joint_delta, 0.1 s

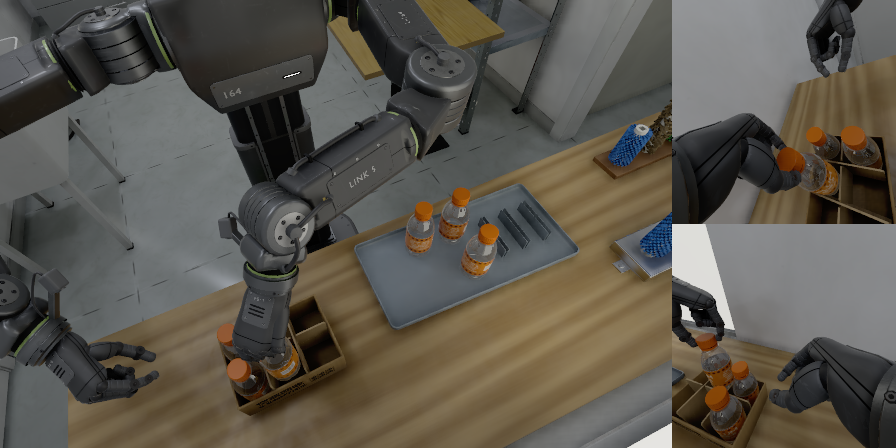R joints 99 77 -114 98 127 -30 7, 534 -303 1078, -3 64 -77, 100 5 0, 6, tips 13 26 104, 13 52 105, 5 37 62, -8 34 56, -18 33 50. L joints 86 4 -87 76 66 -60 35, 564 -138 1087, -2 0 -100, -75 66 1, 16, tips 12 -19 105, 12 -58 105, 5 -38 55, -9 -35 49, -18 -34 44. Torso joints 821. Base. Camera 766 -58 1610, -55 13 -83, 35 93 -9

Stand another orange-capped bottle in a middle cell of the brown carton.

R499500500500501501499501t500499500i500500500m500500500r500500499l500500500 L466499479492468532508485t501493499i501506499m500500500r500500500l500500500 B500500500
